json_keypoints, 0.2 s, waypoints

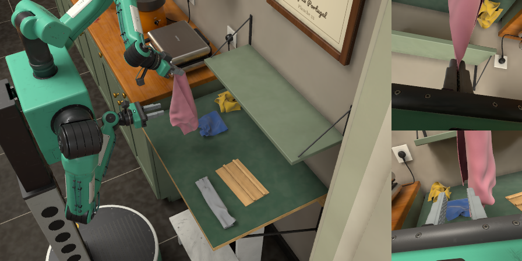R 432 48 227, 99 -10 -6, -10 -99 -2, 35. L 517 -11 436, 74 -1 -67, 0 100 0, 2. Base. Camera 25 -1251 1504, 28 63 -72, 89 -45 -5
{"right": {"points": [312.6, 60.4, 234.7, 434.5, 75.3, 227.7, 428.8, 20.9, 226.8]}, "left": {"points": [427.6, -10.0, 516.8, 516.6, 0.1, 436.2, 516.5, -21.8, 436.2]}, "base": [0.0, 0.0, 0.000]}

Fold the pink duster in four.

{"right": {"points": [315.7, 61.1, 236.1, 437.6, 73.4, 228.1, 431.7, 22.1, 227.1]}, "left": {"points": [428.1, -11.2, 517.4, 516.5, -1.8, 436.3, 516.5, -21.8, 436.4]}, "base": [0.0, 0.1, 0.000]}
